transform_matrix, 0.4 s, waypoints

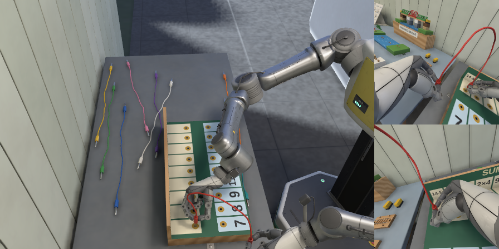R 816 73 85, 42 66 -62, 84 -55 -2, 2, tips 18 37 122, 19 62 124, 7 48 69, -11 46 62. L 712 220 134, 40 -65 -64, -85 -52 0, 1, tips 18 -40 122, 18 -65 124, 7 -48 70, -11 -45 62. Base. Camera 1052 574 1056, -27 -65 -71, -93 38 0
right matrix: 0.355 0.838 0.415 0.816 0.513 -0.546 0.662 0.073 0.781 -0.022 -0.624 0.085; gripper: 0.002; thumb: 0.018 0.037 0.122; index: 0.019 0.062 0.124; middle: 0.007 0.048 0.069; ring: -0.011 0.046 0.062
left matrix: 0.336 -0.851 0.403 0.712 -0.547 -0.524 -0.652 0.220 0.766 -0.001 -0.642 0.134; gripper: 0.001; thumb: 0.018 -0.040 0.122; index: 0.018 -0.065 0.124; middle: 0.007 -0.048 0.070; ring: -0.011 -0.045 0.062
base: 0.000 0.000 0.000

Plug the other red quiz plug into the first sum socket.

right matrix: 0.355 0.837 0.415 0.817 0.513 -0.546 0.662 0.073 0.781 -0.022 -0.624 0.083; gripper: 0.000; thumb: 0.017 0.043 0.120; index: 0.020 0.057 0.122; middle: 0.007 0.048 0.070
left gripper: 0.000; thumb: 0.017 -0.044 0.121; index: 0.019 -0.062 0.122; ring: -0.011 -0.045 0.063
